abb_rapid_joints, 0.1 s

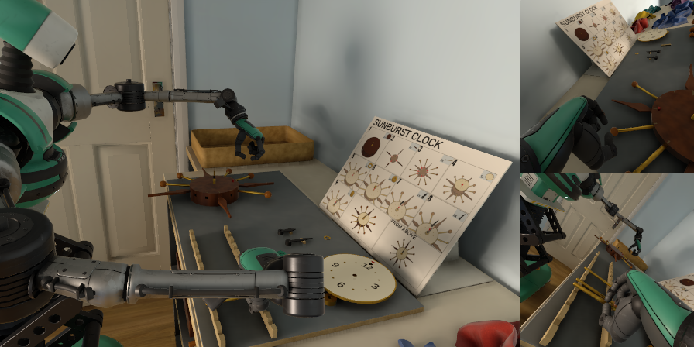R joints 72 72 -63 67 140 -93 -99, 483 -395 41, -1 37 -93, 1 93 37, 0, tips 18 36 106, 19 53 108, 6 44 69, -9 40 61, -21 40 56. L joints 102 46 -88 69 115 -60 -20, 650 198 84, -17 -19 -97, -76 65 1, 7, tips 17 -31 107, 18 -63 108, 7 -44 74, -10 -40 66, -21 -39 60. Torso joints 163. Base. Camera 331 -892 457, 30 89 -34, 95 -31 3
T_ROB_R: MoveAbsJ [71.7,72.4,-62.6,66.7,140.5,-93.2,-98.8], vmax, fine, tool0;
T_ROB_R: g_MoveTo 0.0;
T_ROB_R: Set_thumb [17.6,36.1,105.8];
T_ROB_R: Set_index [19.0,52.7,107.9];
T_ROB_R: Set_middle [6.2,43.8,69.0];
T_ROB_R: Set_ring [-9.5,40.4,60.9];
T_ROB_R: Set_little [-20.8,40.0,55.6];
T_ROB_L: MoveAbsJ [102.0,46.3,-88.3,68.8,114.7,-60.2,-19.6], vmax, fine, tool0;
T_ROB_L: g_MoveTo 7.4;
T_ROB_L: Set_thumb [17.5,-30.9,106.8];
T_ROB_L: Set_index [17.7,-63.0,108.2];
T_ROB_L: Set_middle [6.6,-43.6,74.3];
T_ROB_L: Set_ring [-9.8,-40.2,65.9];
T_ROB_L: Set_little [-20.9,-39.1,59.8];
Set_torso [163.1];
Set_base [0.0,0.0,0.0];

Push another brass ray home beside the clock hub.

T_ROB_R: MoveAbsJ [72.9,72.9,-61.6,67.4,140.4,-94.4,-96.9], vmax, fine, tool0;
T_ROB_R: Set_thumb [18.4,40.3,104.5];
T_ROB_R: Set_index [19.9,48.3,105.1];
T_ROB_R: Set_middle [6.2,43.8,67.0];
T_ROB_R: Set_ring [-9.5,40.4,58.7];
T_ROB_R: Set_little [-20.8,39.4,54.8];
T_ROB_L: g_MoveTo 7.9;
T_ROB_L: Set_thumb [17.4,-30.9,106.8];
T_ROB_L: Set_index [18.2,-62.3,108.1];
T_ROB_L: Set_middle [6.6,-43.8,73.7];
T_ROB_L: Set_ring [-9.9,-40.1,65.7];
T_ROB_L: Set_little [-20.7,-39.1,59.9];
